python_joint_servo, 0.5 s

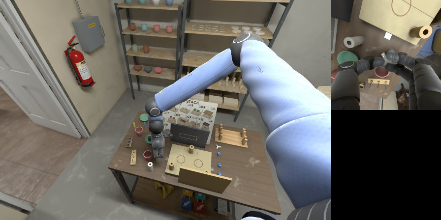R joints 93 26 -126 112 -57 -11 1, 622 -104 97, 0 -1 -100, -99 15 -1, 1, tips 0 -14 159, 15 9 160, -15 9 160. Torso joints 906. Base. Camera 139 -27 907, 71 -18 -69, -25 -97 0
arm.servo_j([1.621, 0.449, -2.201, 1.958, -0.994, -0.185, 0.024])
arm.gripper.move(0.001)
arm.move_thumb(0.000, -0.014, 0.159)
arm.move_index(0.015, 0.009, 0.160)
arm.move_middle(-0.015, 0.009, 0.160)
torso.move(0.906)
base.move(0.000, 0.000, 0.000)

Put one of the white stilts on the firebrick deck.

arm.servo_j([1.620, 0.591, -2.225, 2.027, -0.988, -0.235, -0.420])
arm.gripper.move(0.000)
arm.move_thumb(0.000, -0.008, 0.155)
arm.move_index(0.015, 0.004, 0.158)
arm.move_middle(-0.015, 0.004, 0.158)
